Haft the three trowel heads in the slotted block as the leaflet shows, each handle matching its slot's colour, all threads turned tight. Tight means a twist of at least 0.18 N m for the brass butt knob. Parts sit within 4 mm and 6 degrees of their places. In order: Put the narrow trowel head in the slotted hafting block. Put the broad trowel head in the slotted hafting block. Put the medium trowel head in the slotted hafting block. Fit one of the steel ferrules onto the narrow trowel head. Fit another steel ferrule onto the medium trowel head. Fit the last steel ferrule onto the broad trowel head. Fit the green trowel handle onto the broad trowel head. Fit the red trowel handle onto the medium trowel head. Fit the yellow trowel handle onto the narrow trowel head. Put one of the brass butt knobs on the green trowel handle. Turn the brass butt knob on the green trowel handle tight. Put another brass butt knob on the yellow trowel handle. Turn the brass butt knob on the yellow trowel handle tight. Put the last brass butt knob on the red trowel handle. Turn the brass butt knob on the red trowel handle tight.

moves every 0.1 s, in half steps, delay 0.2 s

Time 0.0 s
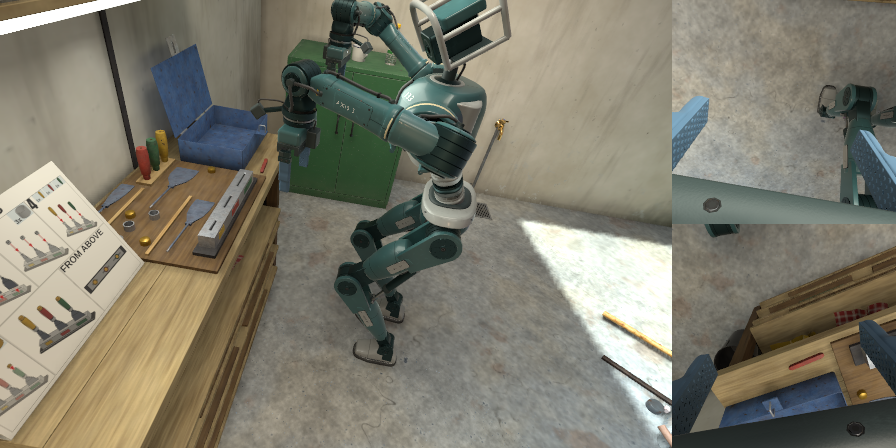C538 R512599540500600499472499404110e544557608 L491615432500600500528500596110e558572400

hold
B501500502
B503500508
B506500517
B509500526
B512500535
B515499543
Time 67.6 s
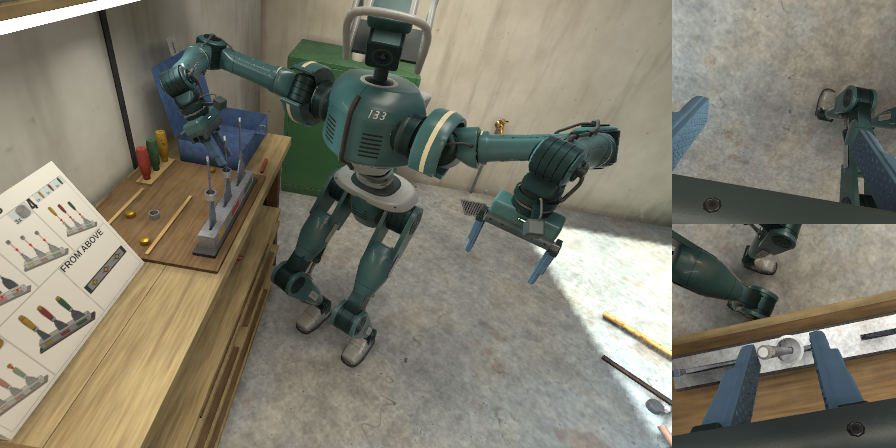C538 R443628473550587494488500401039e417584552 L591615375500600500420500560110e644572426

R488464497500504500505
R472496494500508500500
R453528488500514500500
R439554484500520500500
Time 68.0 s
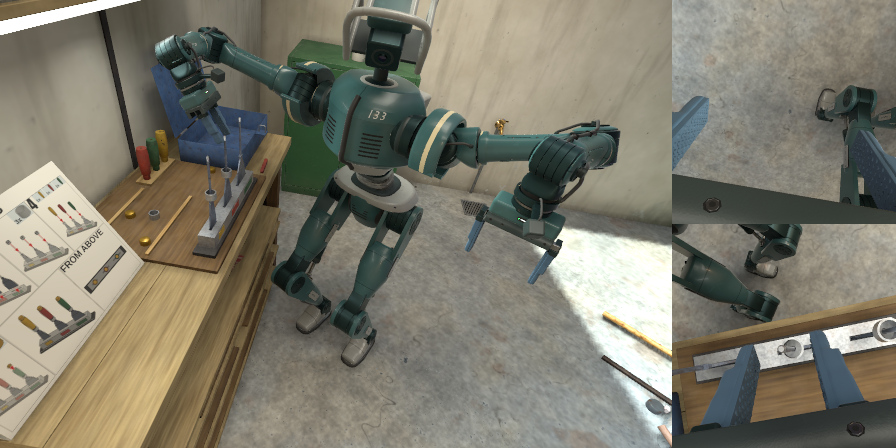C538 R442616473549587493487500401044e417581551 L591615375500600500420500560110e644572426

R429568482500522500500
R423576481500524500500e495516496
R421576480500524500500e495512491
R420578482500524500500e494512484
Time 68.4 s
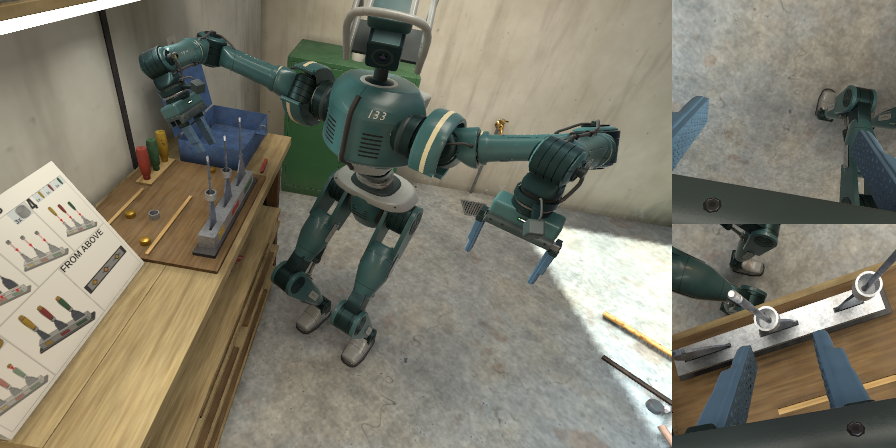C538 R430625470548587487475500403044e416585551 L591615375500600500420500560110e644572426

R423578481500524500500
R423578481500524500500
R423578481499524502500
R423578481499524502500
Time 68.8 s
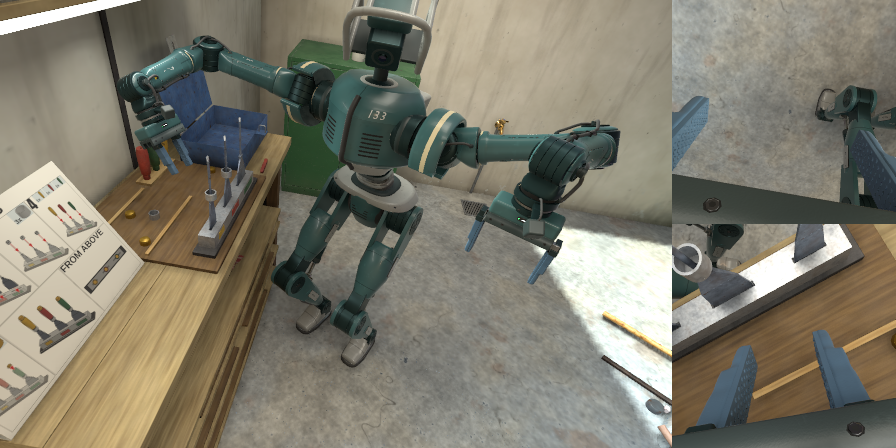C538 R413642466546586479458500409044e415588548 L591615375500600500420500560110e644572426

R433576483500520500500
R449572486500516500500
R467560490499510502500
R483542494499506502500
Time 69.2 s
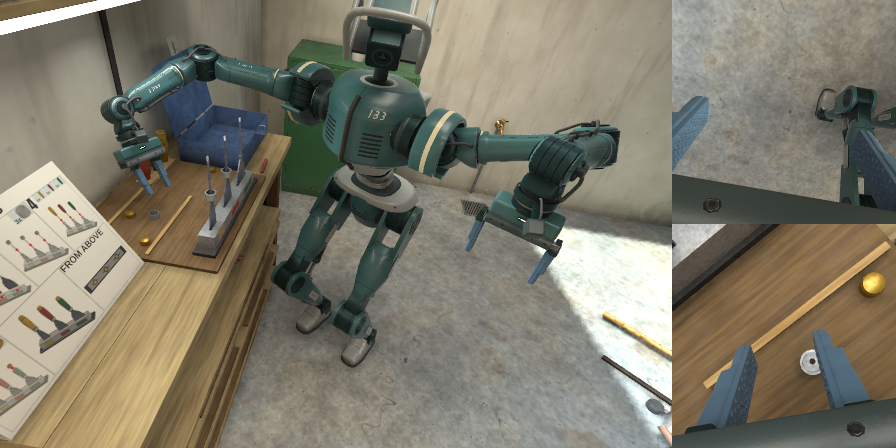C538 R398658463542586473444501417044e413593540 L591615375500600500420500560110e644572426

R495524498
hold
hold
hold
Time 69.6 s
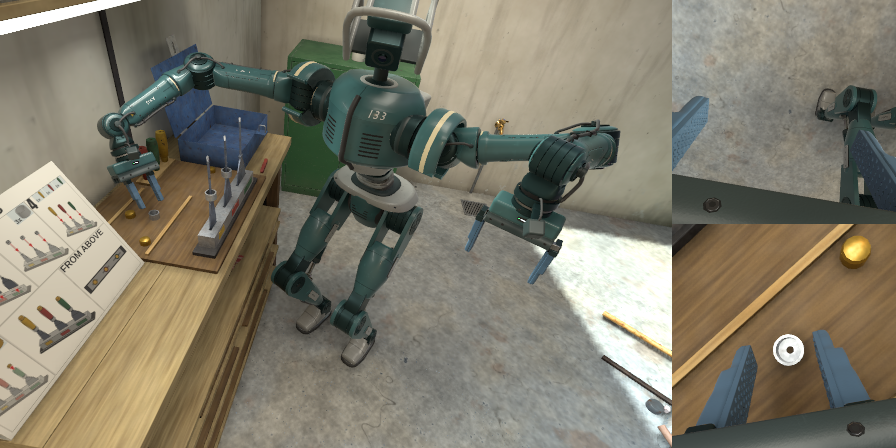C538 R393668461540587470440500420044e412597536 L591615375500600500420500560110e644572426

hold
R500510500
R500520500
R500534500
R500540500
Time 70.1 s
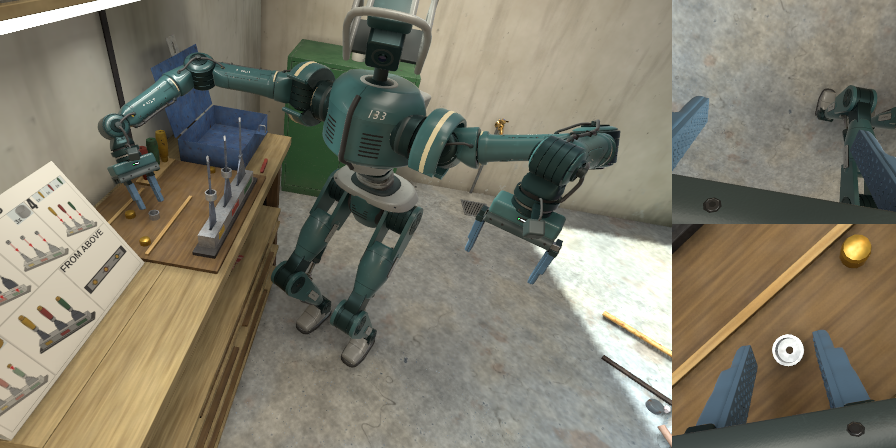C538 R393669461540587470440500420044e412598536 L591615375500600500420500560110e644572426

R500536500
R501524498
R501512498e497498492
hold
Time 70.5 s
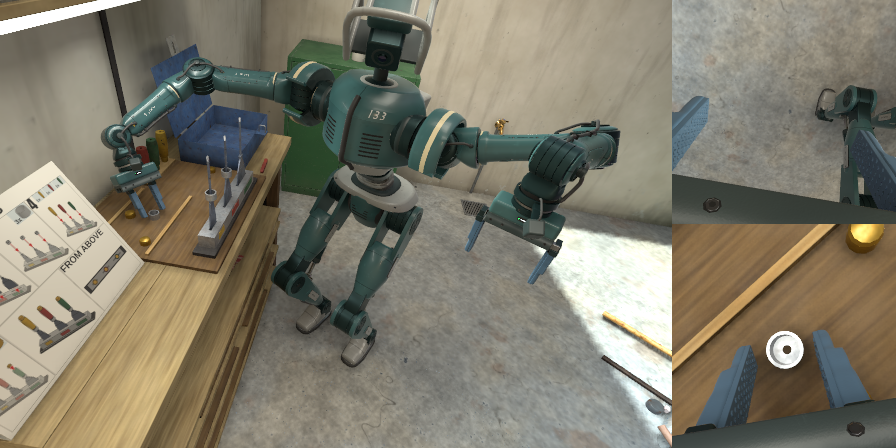C538 R393676462540587470440500420044e412601534 L591615375500600500420500560110e644572426

hold
hold
R500500500500500500460
R500500500500500500460
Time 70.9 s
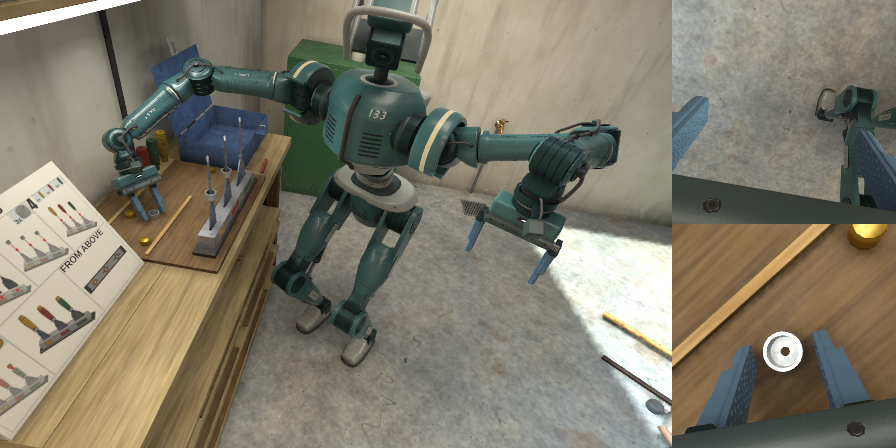C538 R393677461540587470440500420044e412600534 L591615375500600500420500560110e644572426

R500500500500500500460
R500500500500500500466
hold
hold
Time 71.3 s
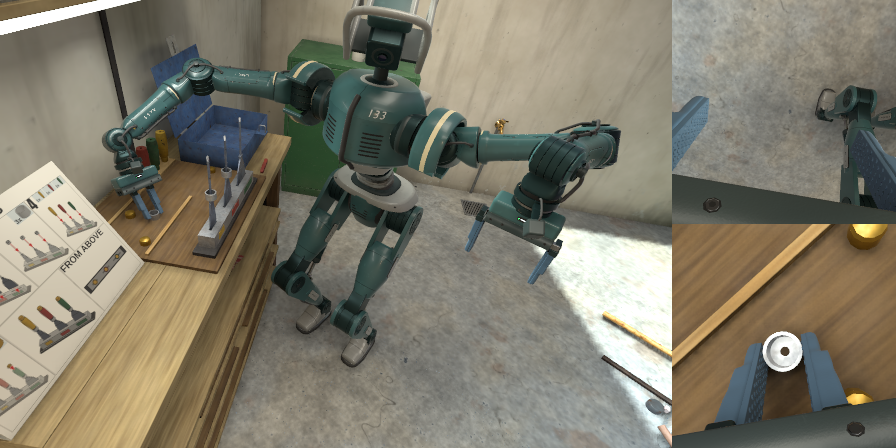C538 R393677461540587470440500420027e412600534 L591615375500600500420500560110e644572426

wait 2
R500488500
R500470500
R498442499
R500418500
R500398500
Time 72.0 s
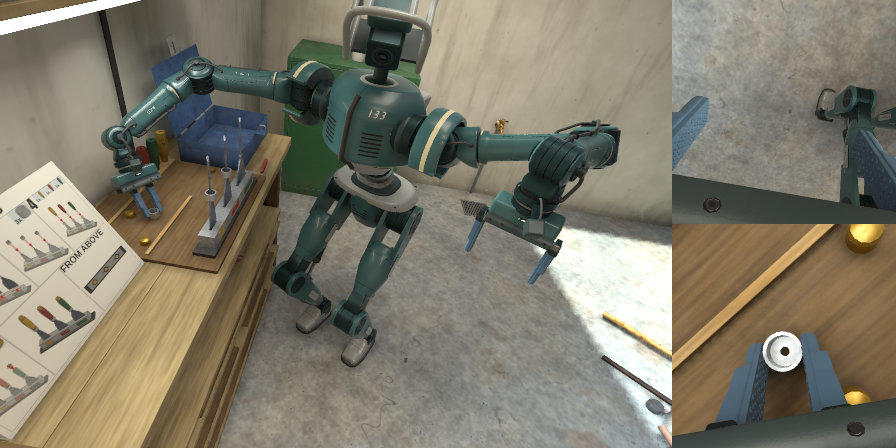C538 R393673461540587470440500420027e412598535 L591615375500600500420500560110e644572426

R499392502
R500398500e506462511
R500414500
R500436500
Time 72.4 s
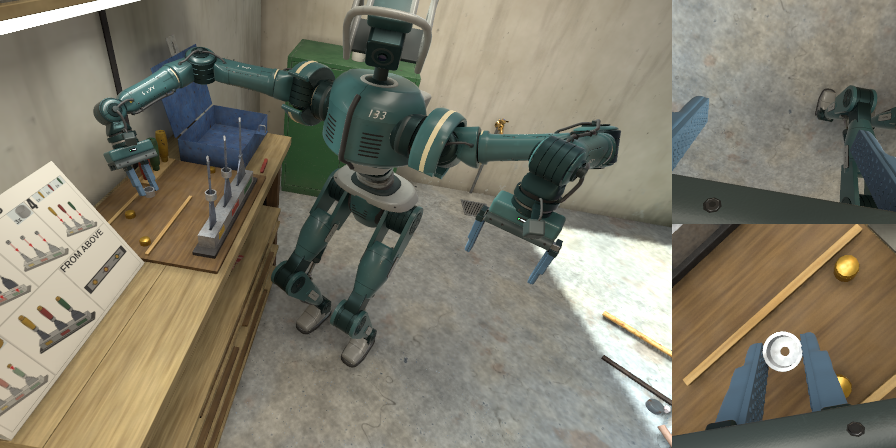C538 R393655461540587470440500420027e413592539 L591615375500600500420500560110e644572426

R500462500
R500482500
hold
hold
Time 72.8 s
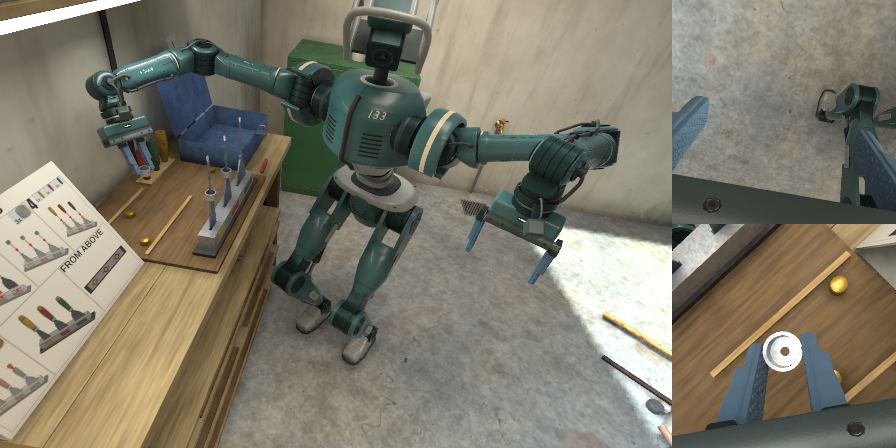C538 R393640461540587470440500420027e414587540 L591615375500600500420500560110e644572426

hold
B500502498
B499506490
B499513480
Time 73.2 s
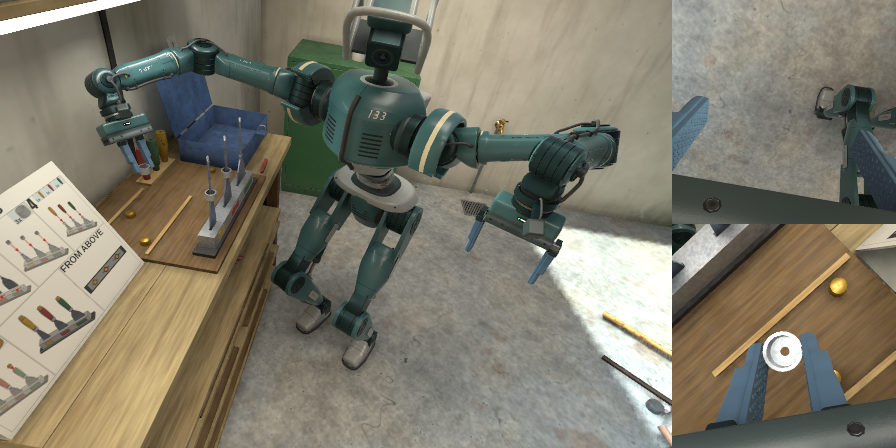C538 R393640461540587470440500420027e414587540 L591615375500600500420500560110e644572426

B498521469
B498527460
B498531454
B498534450
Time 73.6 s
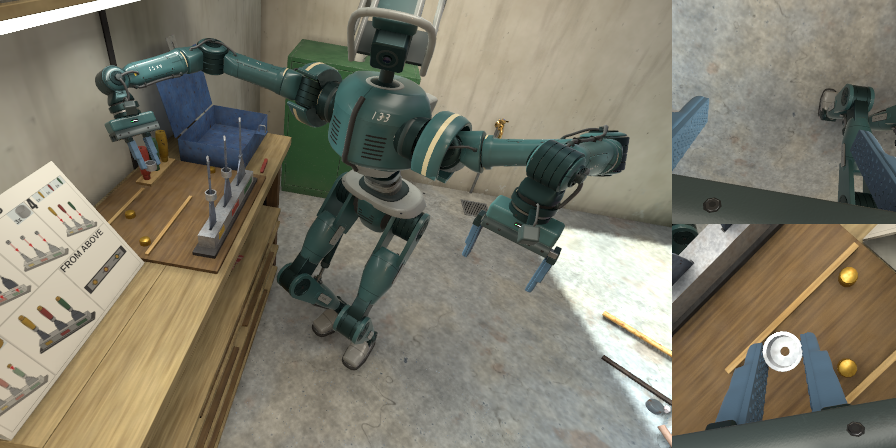C538 R396640468538587468435500424027e420587544 L587615369500600500424500565110e644572419

B498535448
B498535447
B498532451
B499528457
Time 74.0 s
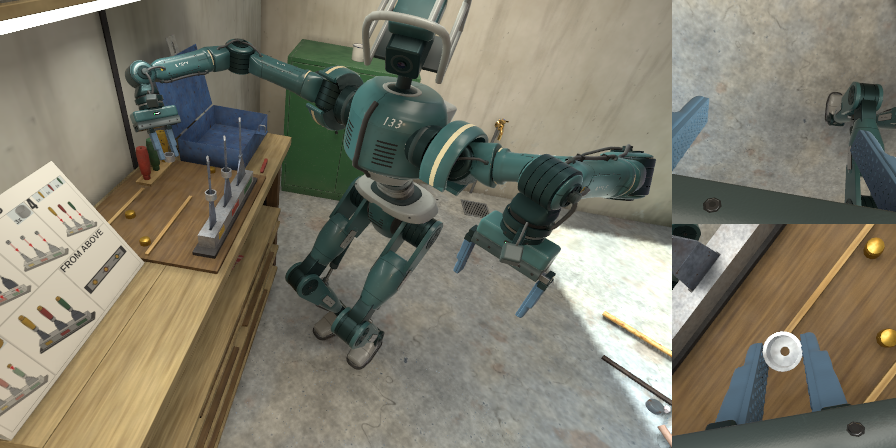C538 R403640482533587462425500434027e438587553 L578615355500600500434500575110e642572397

B499523465
B499517474
B499510485
hold
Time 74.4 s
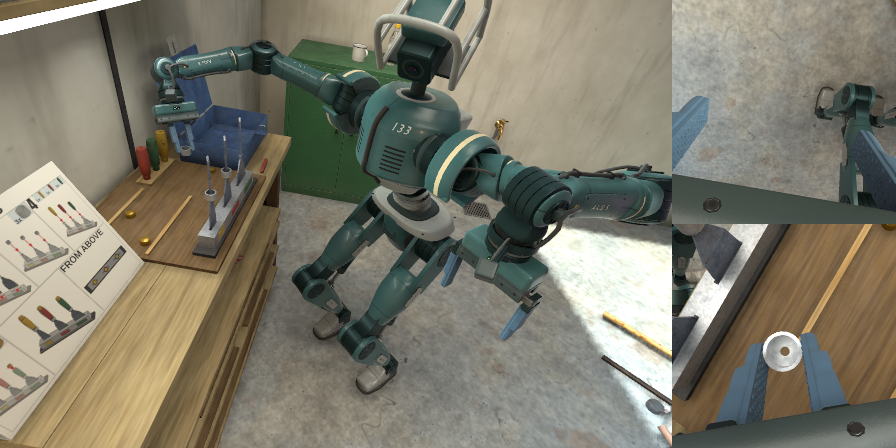C538 R410640492528587459417500444027e454587559 L569615346500600500444500583110e637572379

hold
hold
hold
hold
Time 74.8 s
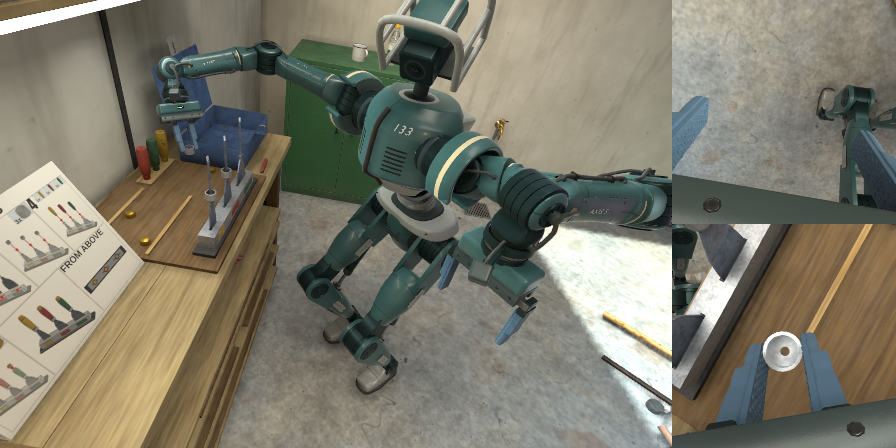C538 R411640494528587458416500445027e458587560 L568615345500600500445500584110e636572375

R505488502500504500500
R511474505500510500500
R520448509500520500500
R529428513500528500500
R542412519500534500500
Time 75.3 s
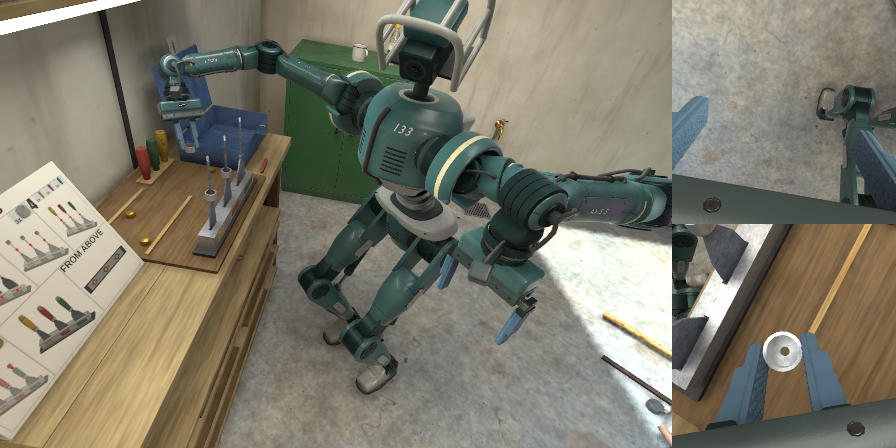C538 R413638494526587457415500448027e459587563 L568615345500600500445500584110e636572375

R551408523500536500500
R559412529502536501500
R567422532502538501500
R574442535500540500500
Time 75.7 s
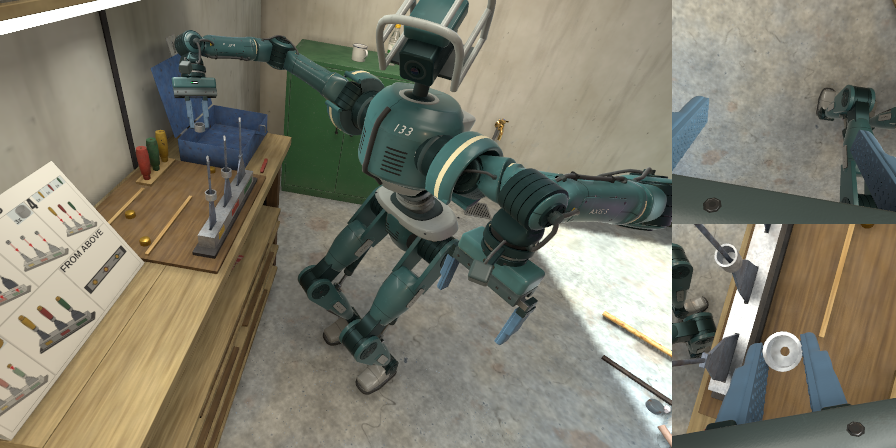C538 R422618498514587452404500472027e469587577 L568615345500600500445500584110e636572375

R578464537501538498500
R576488536501536498500
R569502533501530498500
R547514523501520498500
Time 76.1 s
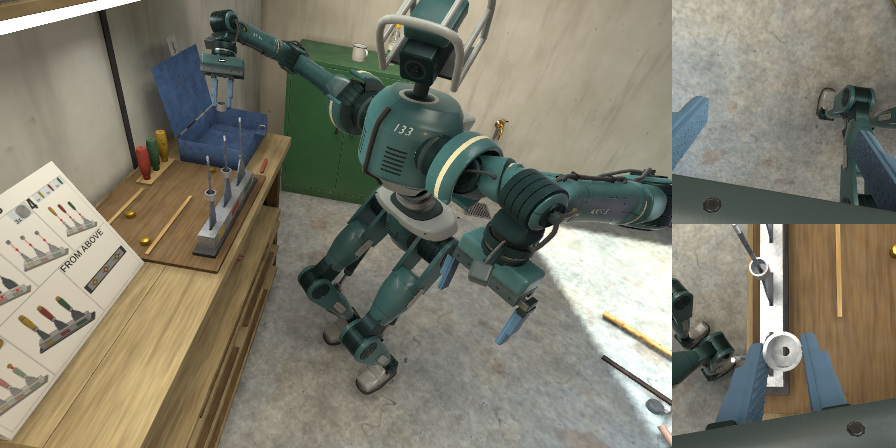C538 R438608506500587450400500499027e479596588 L568615345500600500445500584110e636572375

R526518511501510498500
R511514505
hold
R500502500
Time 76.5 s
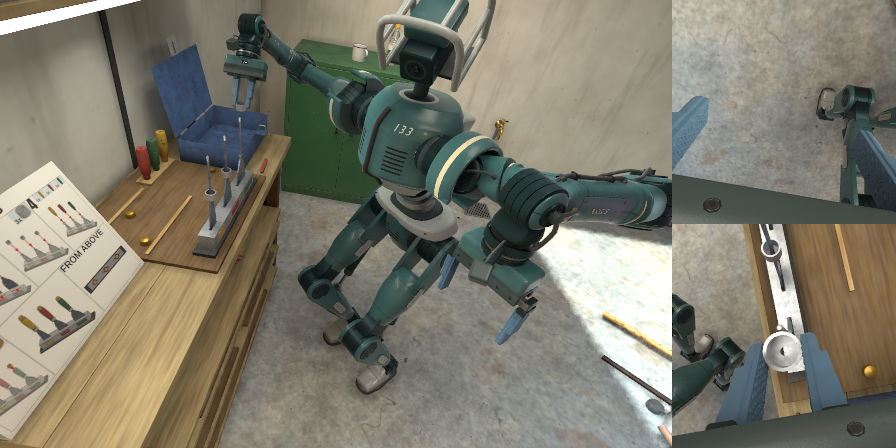C538 R447610510494587451401500512027e484602591 L568615345500600500445500584110e636572375

hold
R499500497
R498500490
R498502479
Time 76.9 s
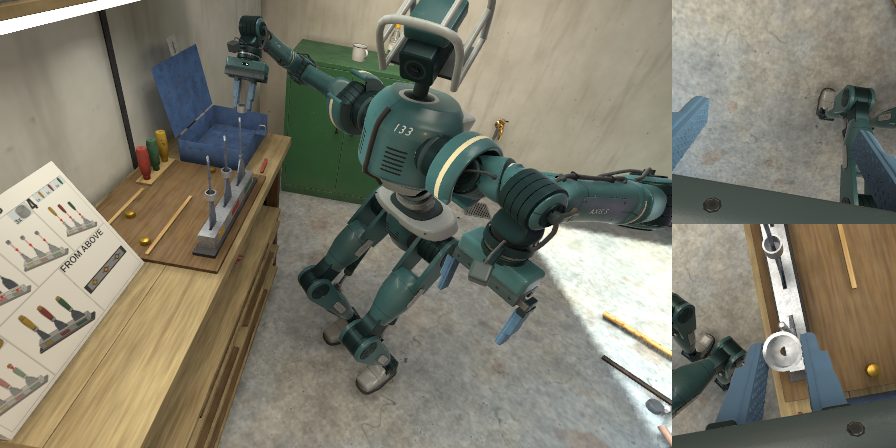C538 R447610510495587451401500512027e484602591 L568615345500600500445500584110e636572375

R496504474
R496506474
R497508483
R499510493
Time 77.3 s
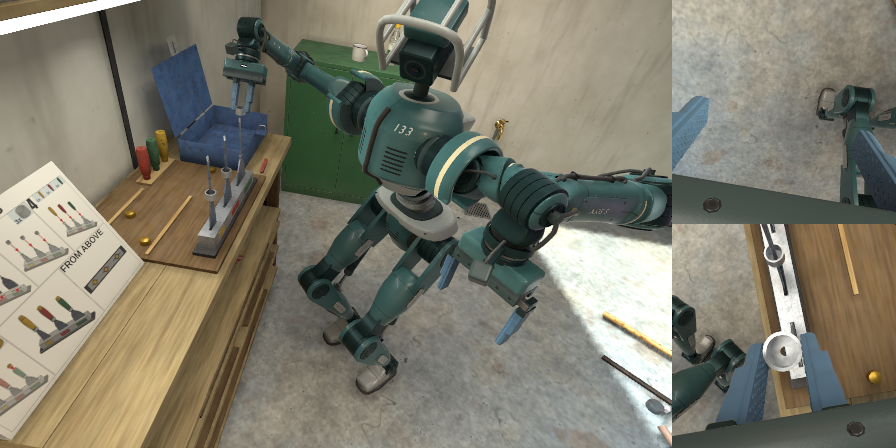C538 R446611506495587451401500512027e482600590 L568615345500600500445500584110e636572375

R500510500
R500510500
R500510500
R500510500
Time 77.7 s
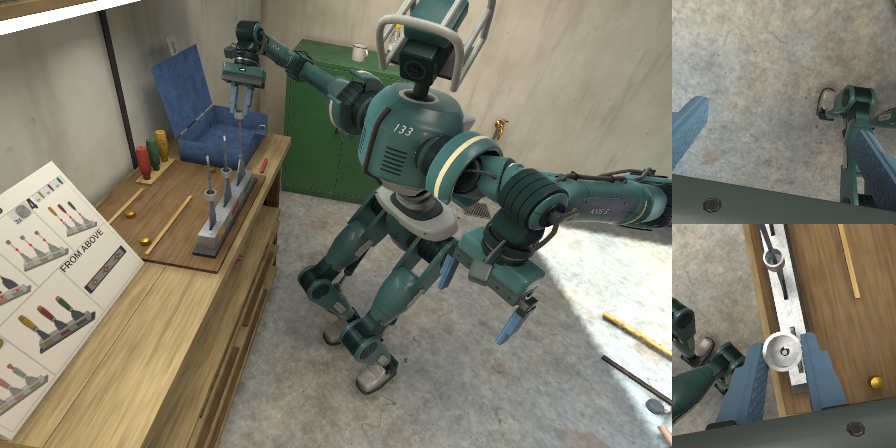C538 R446613504495587451401500512027e482600590 L568615345500600500445500584110e636572375

hold
R500502500
hold
hold
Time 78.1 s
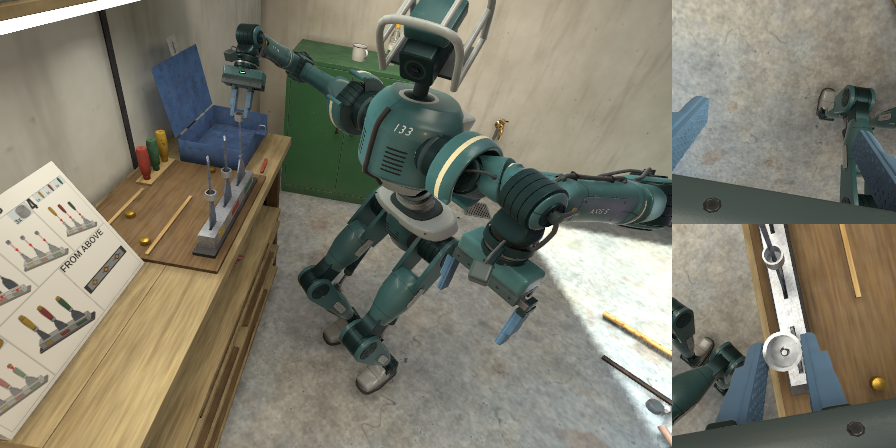C538 R446615504495587451401500512027e482600590 L568615345500600500445500584110e636572375

R500512500
R500528500
R500550500
R502574501e517532510 Le498500499
R500580500
R500574500
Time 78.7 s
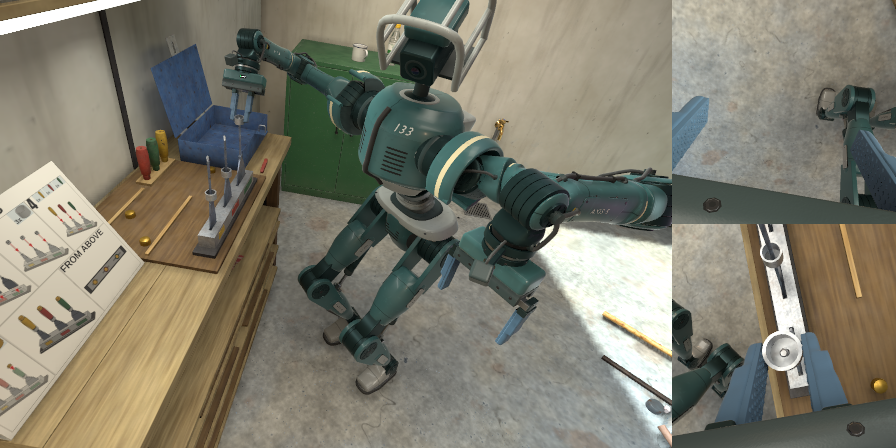C538 R446620504494587451401500512027e484602591 L568615345500600500445500583110e636572375

R502570501
R500560500
R500544500
R500528500
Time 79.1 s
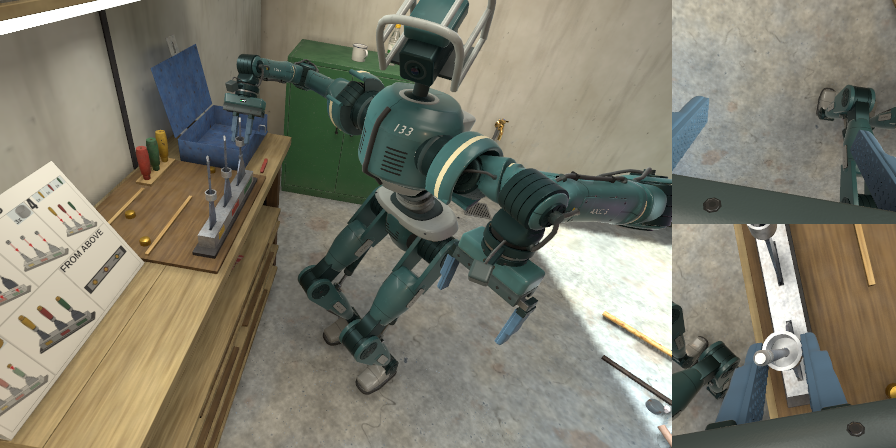C538 R446638504495587451401500512027e488608593 L568615345500600500445500584110e636572375

R500512500
hold
hold
hold
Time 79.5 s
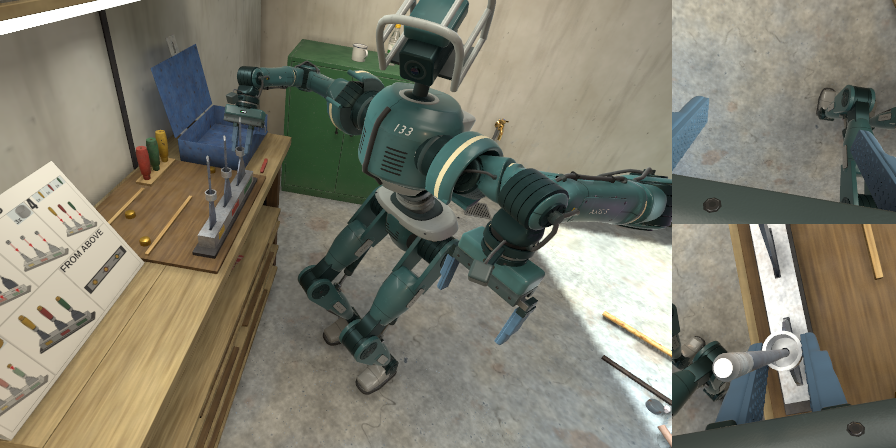C538 R446643504494587451401500512027e489608594 L568615345500600500445500584110e636572375

R500500500500500500512
hold
hold
hold
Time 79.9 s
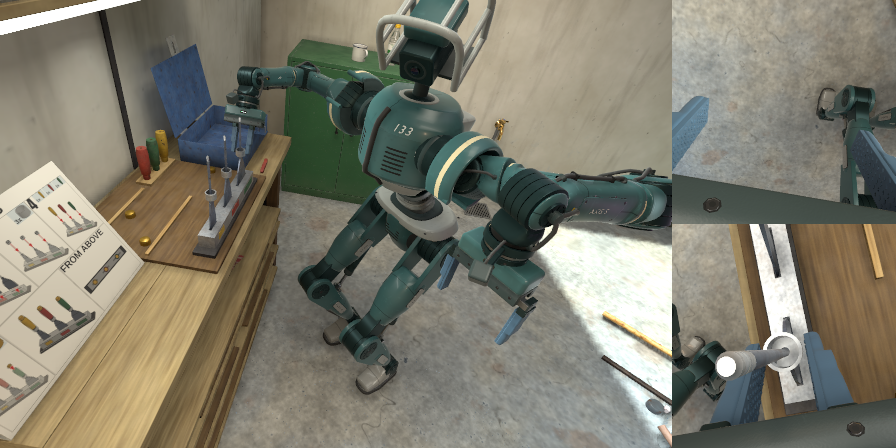C538 R446643504494587451401500512036e489608594 L568615345500600500445500584110e636572375

R500492500
R500480500
R500456500
R500428500
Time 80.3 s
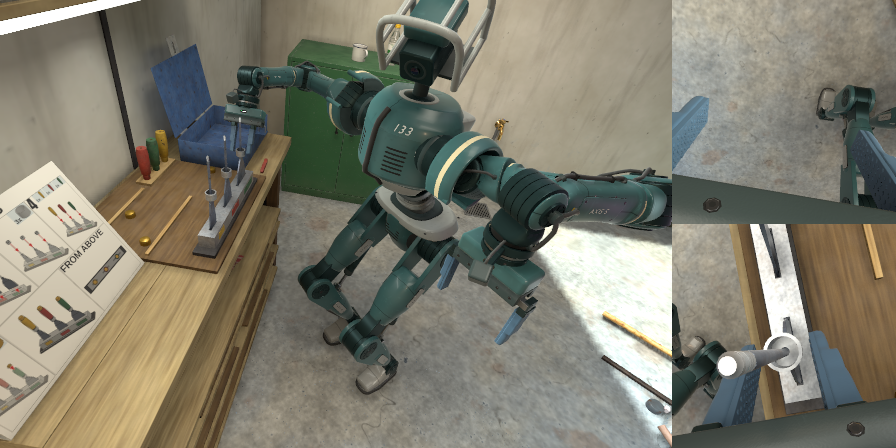C538 R446642504494587451401500512039e489608594 L568615345500600500445500584110e636572375

R500408500
R498400499
R493408501498502499500
R486426502497508501500
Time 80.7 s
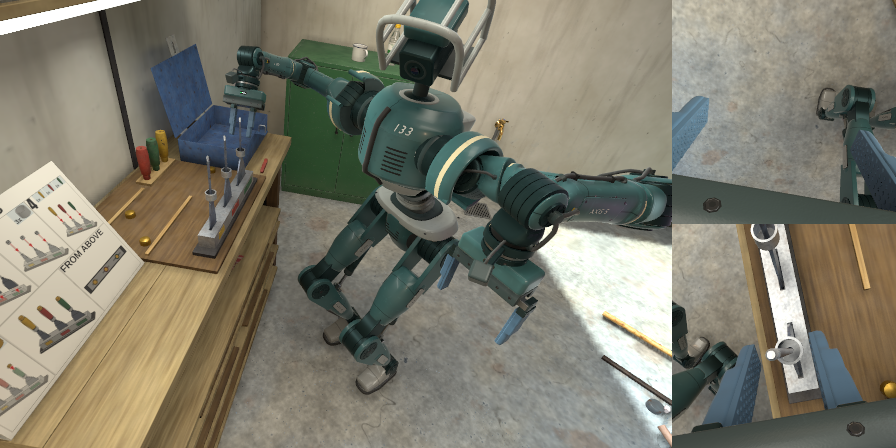C538 R446623504494587451401500512039e485604592 L568615345500600500445500584110e636572375

R470446504496518500508
R454460506493528501500
R439470508490534502500
R434480510489538504500
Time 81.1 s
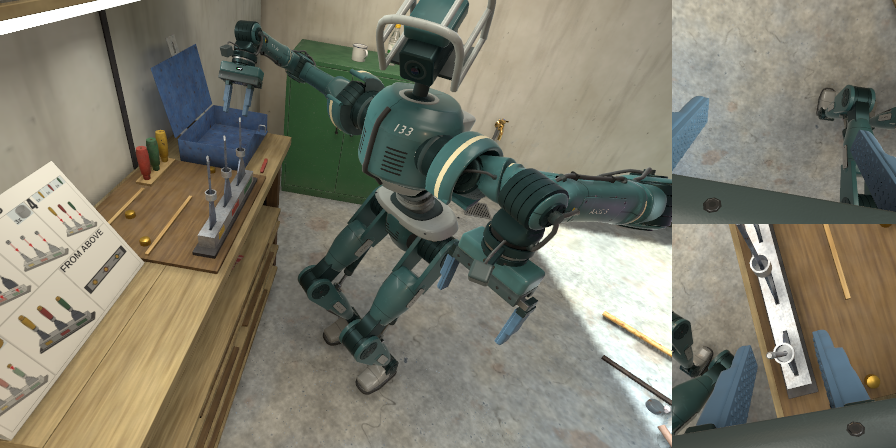C538 R440611505488585449403501524047e482599590 L568615345500600500445500584110e636572375

R433488512489538504500
R435494513489540506500
R438502512490540507500
R440512512492540507500
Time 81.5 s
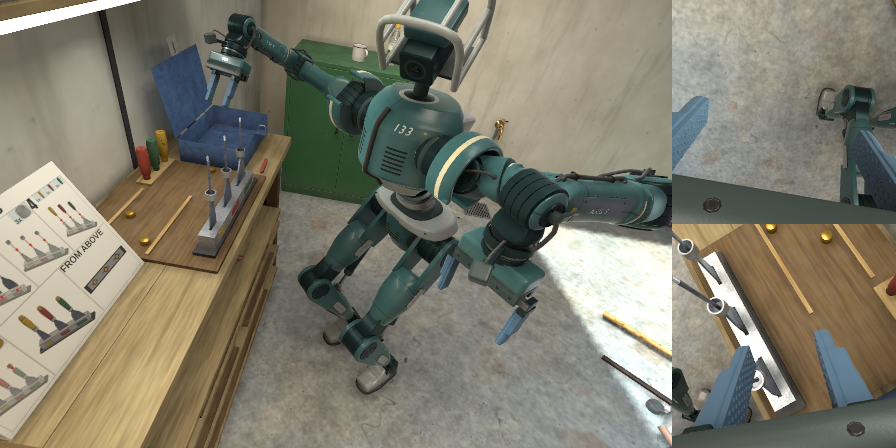C538 R428608507474581448411501546047e481599590 L568615345500600500445500584110e636572375

R440522511492538507500
R441530513491538509500
R441536513491540509500
R443544514493540510500
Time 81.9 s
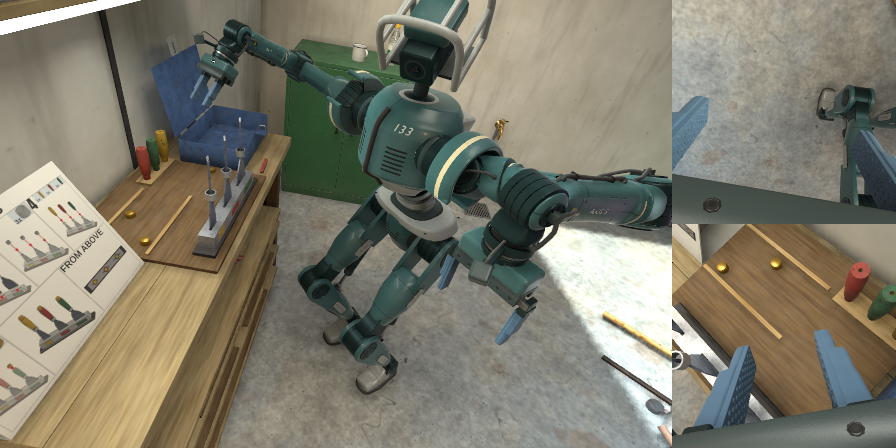C538 R415611509456577453427500569047e481599590 L568615345500600500445500584110e636572375

R444552512493538510500
R446556513493538510500
R448558514495540511500
R452558514495540511500
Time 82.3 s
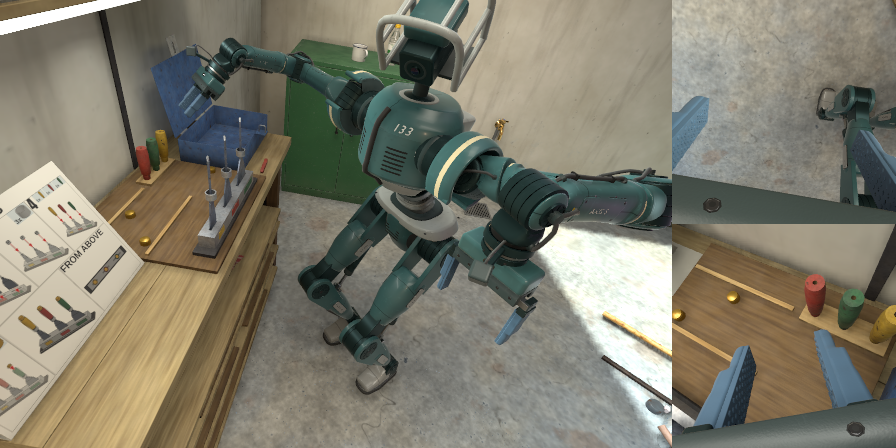C538 R403621512440571464449500586047e482600590 L568615345500600500445500584110e636572375

R459558512497538512500
R461558513497540512500
R463558514497540512500
R463560514497540512500
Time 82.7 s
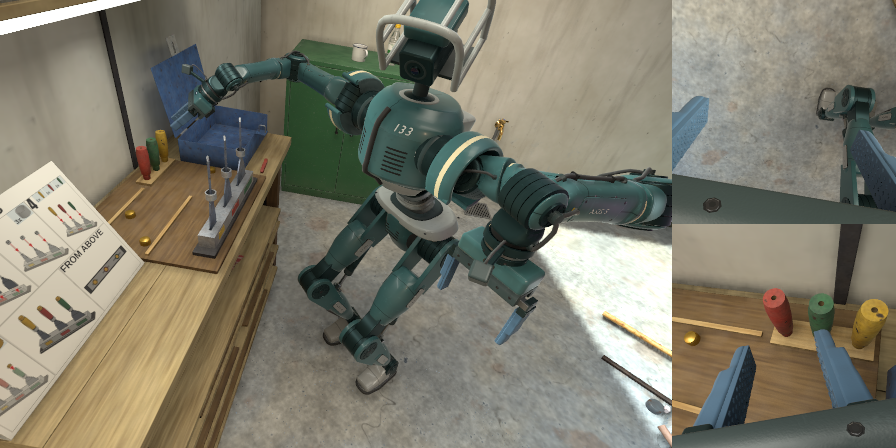C538 R393634516425565484479500598047e477599587 L568615345500600500445500584110e636572375

R461560513500536511500e458484457
R458558512500532509500e453484448
R460548511499524506500
R470534508500514504500
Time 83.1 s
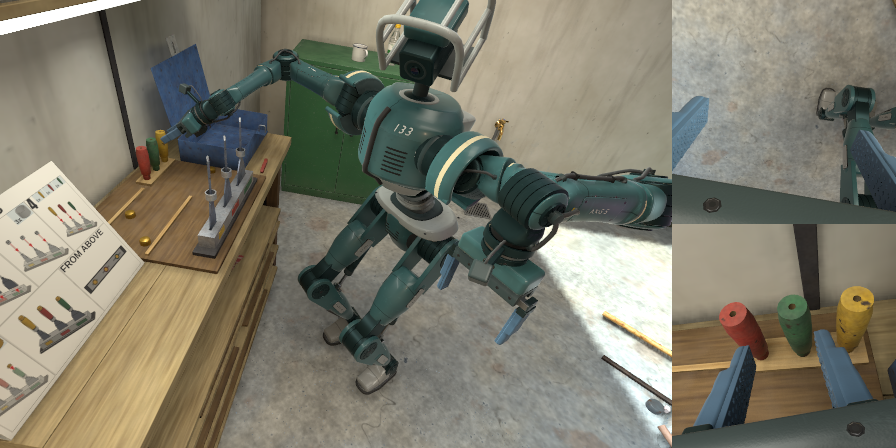C538 R384647519419559504505500600047e468596578 L568615345500600500445500584110e636572375

R480518504499506502500
R493508501500502500500
hold
hold
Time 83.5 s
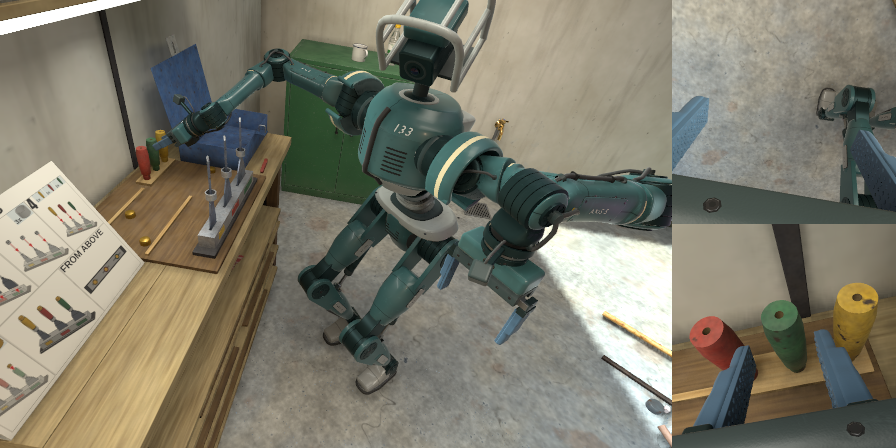C538 R380652520418557509512500599047e465595574 L568615345500600500445500584110e636572375

hold
R490506502
R479514504
R467524505
R463528505
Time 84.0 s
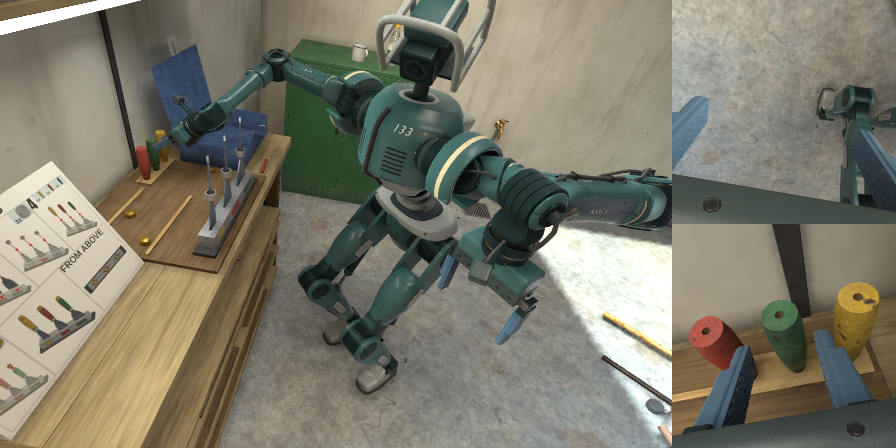C538 R379652520419557510512500599047e465596573 L568615345500600500445500584110e636572375

R468524503
R477516503e490510487
R488508501e497510497
hold
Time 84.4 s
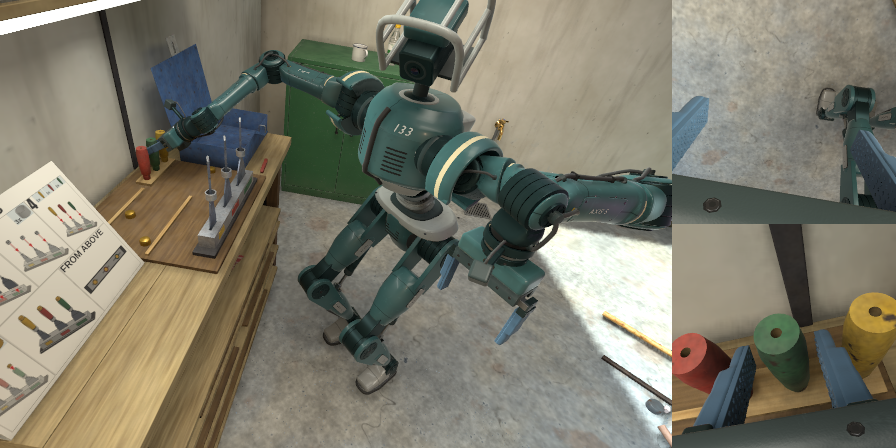C538 R372658521419557510512500599047e462596569 L568615345500600500445500584110e636572375

hold
R500500500500500500460
R500500500500500500460
R500500500500500500460
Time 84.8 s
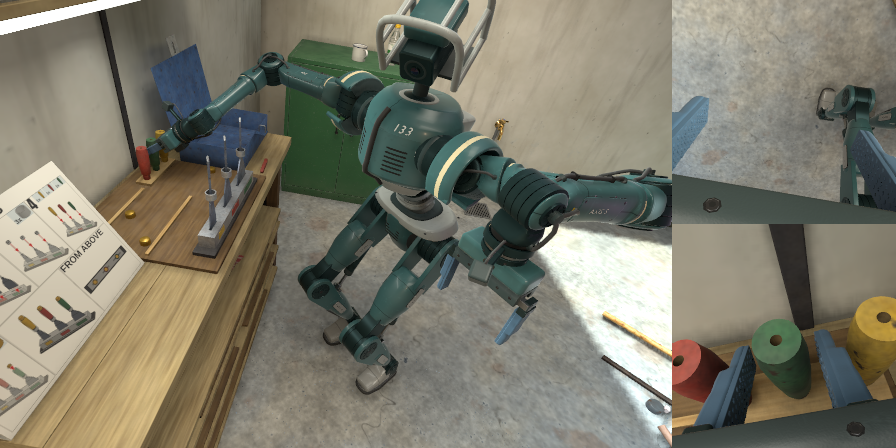C538 R371659521419557510512500599047e461598568 L568615345500600500445500584110e636572375

R500500500500500500464
hold
hold
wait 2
R500488500
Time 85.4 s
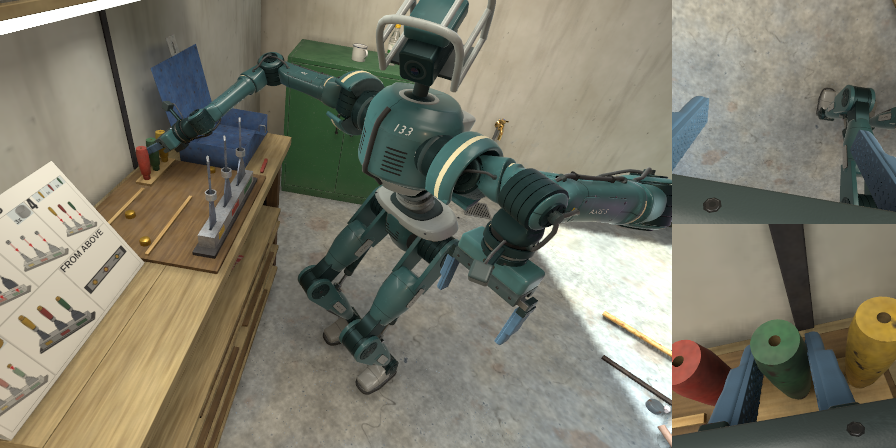C538 R371659521419557510512500599033e461598568 L568615345500600500445500584110e636572375

R500474500
R500458500
R502452501
R508456497500496500500
R518462493500488500500
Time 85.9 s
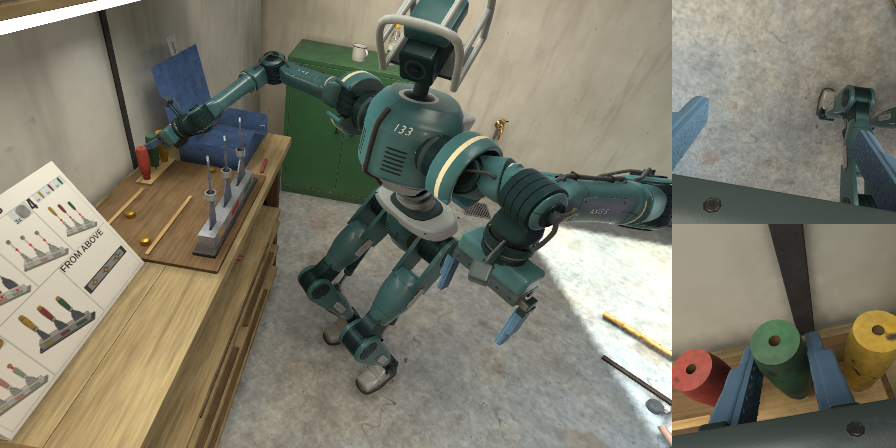C538 R371652521419557510512500599033e462596570 L568615345500600500445500584110e636572375

R534460487500478500500
R549454483500470500500
R560446479500466500500
R563446476500464500500
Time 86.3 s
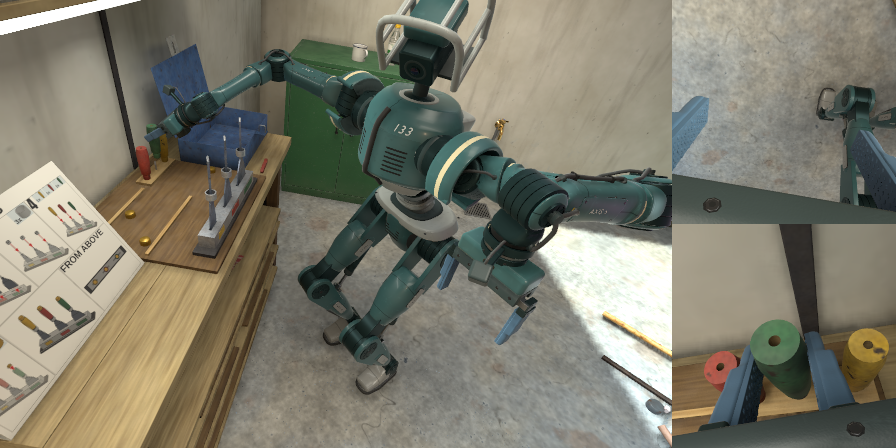C538 R375645520418557503503500600033e466596575 L568615345500600500445500584110e636572375

R565446477500462500500
R567446477500462500500
R568446476500460500500
R568446476500460500500
